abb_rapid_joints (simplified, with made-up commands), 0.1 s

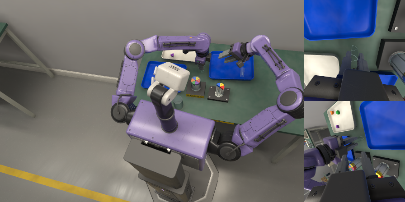R joints 143 38 34 97 13 -64 24, 522 -106 175, 0 71 -70, 8 -70 -71, 34. L joints 120 10 59 83 -32 -86 -6, 518 7 65, 1 0 -100, -100 1 -1, 19. Torso joints 592. Base. Camera -252 -227 1257, 35 31 -88, 37 -91 -17
T_ROB_R: MoveAbsJ [142.7,37.6,34.5,96.6,13.2,-64.2,23.8], v10, fine, tool0;
T_ROB_R: g_MoveTo 33.9;
T_ROB_L: MoveAbsJ [120.0,10.3,59.5,83.1,-31.9,-85.7,-6.2], v10, fine, tool0;
T_ROB_L: g_MoveTo 18.6;
Set_torso [592.2];
Set_base [0.0,0.0,0.0];

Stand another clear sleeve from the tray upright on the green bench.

T_ROB_R: MoveAbsJ [143.5,37.3,33.4,96.5,14.2,-64.7,27.2], v50, fine, tool0;
T_ROB_L: MoveAbsJ [119.5,10.2,59.0,83.5,-33.0,-84.6,-6.4], v60, fine, tool0;
T_ROB_L: g_MoveTo 14.7;
